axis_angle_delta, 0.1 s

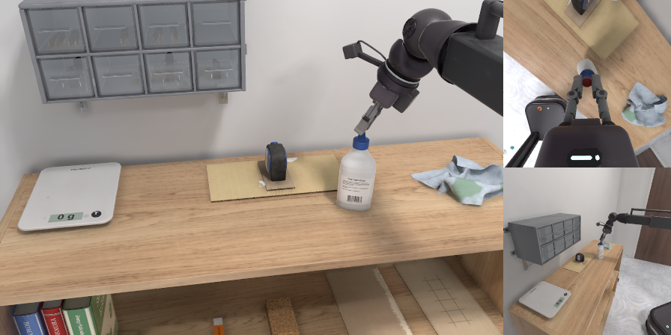R 687 -518 977, 43 0 -90, 1 -100 0, 12. Camera 388 218 1354, 51 -69 -52, -80 -60 -1

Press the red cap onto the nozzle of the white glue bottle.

position: 0.1 0.0 -0.1; rotation: 0.16 0.98 0.09 0.4; gripper: 0.0
